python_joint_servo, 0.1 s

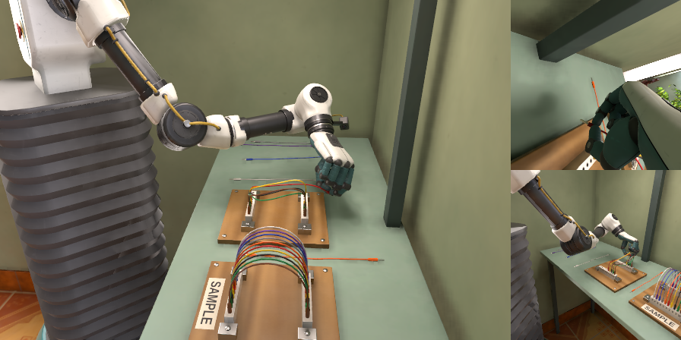R joints 19 28 72 -22 -102 68, 367 -569 51, -39 -13 -91, 3 -99 13, 0, tips 18 37 106, 19 52 109, 7 45 65, -10 42 58, -22 41 53. Torso joints 366. Base. Camera -227 -1154 513, 51 74 -44, 82 -57 -1
arm.servo_j([0.332, 0.493, 1.254, -0.386, -1.772, 1.180])
arm.gripper.move(0.000)
arm.move_thumb(0.018, 0.037, 0.106)
arm.move_index(0.019, 0.052, 0.109)
arm.move_middle(0.007, 0.045, 0.065)
arm.move_ring(-0.010, 0.042, 0.058)
arm.move_little(-0.022, 0.041, 0.053)
torso.move(0.366)
base.move(0.000, 0.000, 0.000)

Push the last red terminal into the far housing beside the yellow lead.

arm.servo_j([0.297, 0.462, 1.299, -0.513, -1.749, 1.043])
arm.move_thumb(0.021, 0.058, 0.092)
arm.move_index(0.024, 0.032, 0.092)
arm.move_middle(0.007, 0.044, 0.065)
arm.move_ring(-0.010, 0.042, 0.057)
arm.move_little(-0.021, 0.041, 0.053)
